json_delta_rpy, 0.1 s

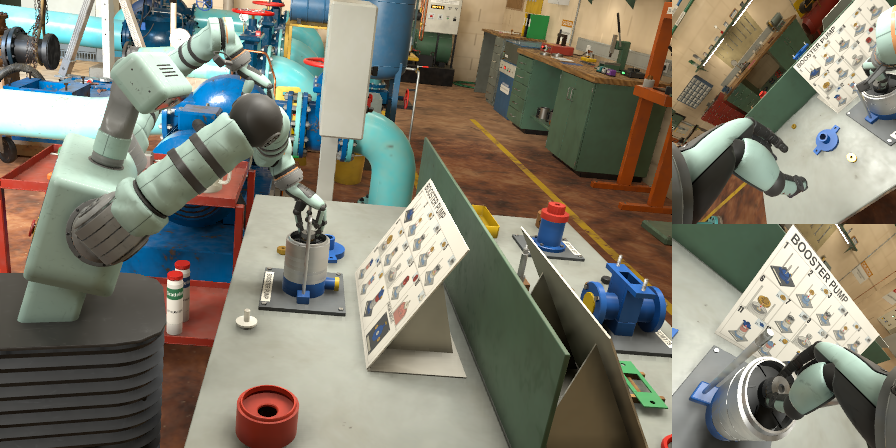R 527 -13 150, 0 0 -100, 84 -54 0, 12, tips 13 22 104, 14 56 105, 6 38 53. L 450 272 355, 0 0 -100, -98 18 0, 25, tips 13 -13 105, 13 -65 106, 5 -36 63. Base. Camera 150 -1307 690, 30 89 -36, 95 -28 10

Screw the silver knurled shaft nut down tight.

{"right": {"grip": 0.00, "thumb": {"thumb_x": -5.6, "thumb_y": -19.0, "thumb_z": 10.0}, "index": {"index_x": -3.3, "index_y": 18.0, "index_z": 11.0}}}
